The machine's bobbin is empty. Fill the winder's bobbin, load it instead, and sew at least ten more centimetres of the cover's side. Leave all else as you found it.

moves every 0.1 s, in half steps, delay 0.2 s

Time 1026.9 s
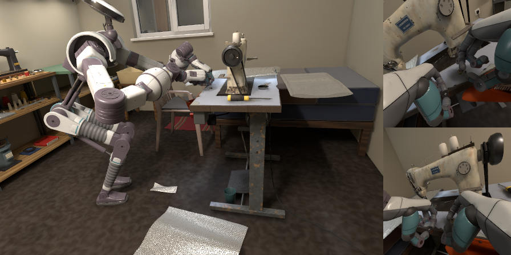C522 R511582619528563572596483478004t524541633i526576635m509554592e414568486 L513592640500600499402500519007t524461633i526424635m508444579e448587742

hold
hold
hold
L500500500
L500502500
hold
hold
hold
L502500500
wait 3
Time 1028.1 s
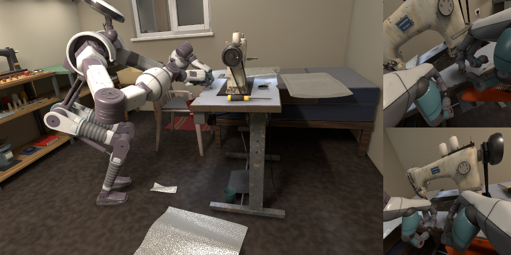C522 R511582619528563572596483478004t524541633i526576635m509554592e414568486 L513592640500600499402500519007t524461633i526424635m508444579e448587742

hold
L502500499
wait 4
L502502499
hold
hold
hold
L504500499
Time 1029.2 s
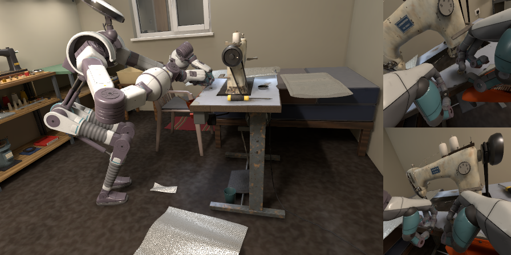C522 R511582619528563572596483478004t524541633i526576635m509554592e414568486 L513592640500600499402500519007t524461633i526424635m508444579e448587742

hold
hold
hold
L504502499
hold
hold
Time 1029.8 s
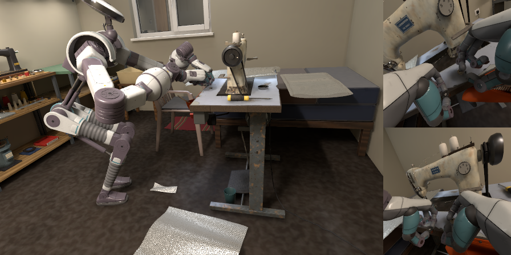C522 R511582619528563572596483478004t524541633i526576635m509554592e414568486 L514592640500600499402500519007t524462633i526424635m508444579e448587742

L506500499
hold
hold
hold
L504498499
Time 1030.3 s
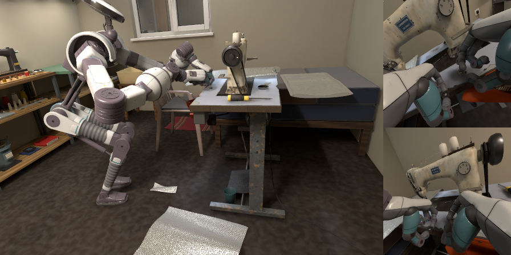C522 R511582619528563572596483478004t524541633i526576635m509554592e414568486 L514592640500600499402500519007t524462633i527424635m508444579e448587742

hold
hold
hold
L507500498
L507498498
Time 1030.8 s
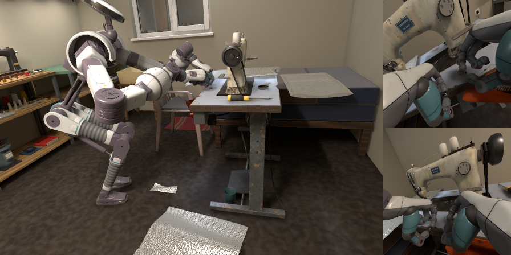C522 R511582619528563572596483478004t524541633i526576635m509554592e414568486 L514591639500600499402500519007t524462633i526424635m508444579e448587742

hold
hold
hold
L504502499
hold
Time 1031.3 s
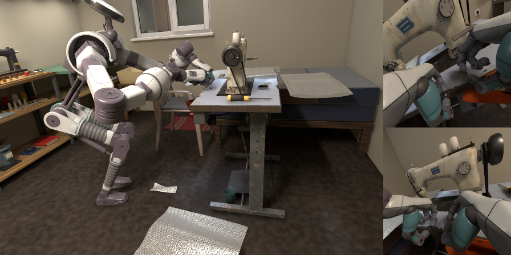C522 R511582619528563572596483478004t524541633i526576635m509554592e414568486 L514591639500600499402500519008t523462633i527425635m508444579e449587742

hold
L504500499
hold
hold
L504502499
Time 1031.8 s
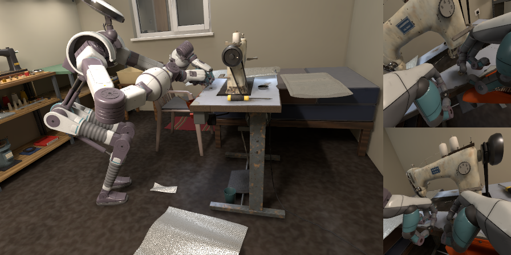C522 R511582619528563572596483478004t524541633i526576635m509554592e414568486 L514591639500600499402500519007t523462633i527425635m508444579e449586741

hold
hold
L504500499
hold
hold
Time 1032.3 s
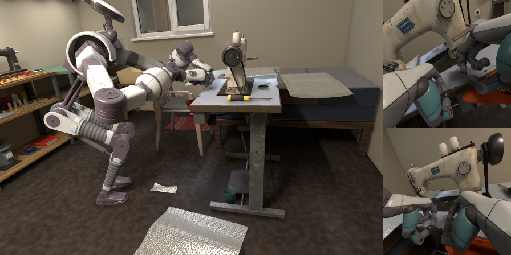C522 R511582619528563572596483478004t524541633i526576635m509554592e414568486 L514590639500600499402500519007t523462633i527425635m508444579e449586741

hold
L506502499
hold
hold
L504504499
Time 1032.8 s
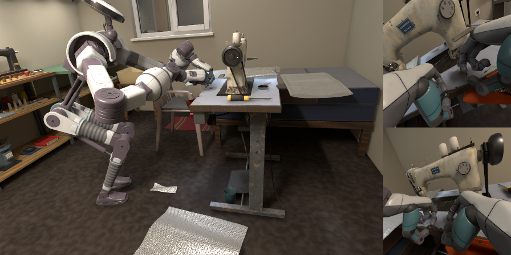C522 R511582619528563572596483478004t524541633i526576635m509554592e414568486 L514590639500600499402500519007t523462633i527425635m508444579e449586741

hold
hold
hold
L504502499
hold
hold
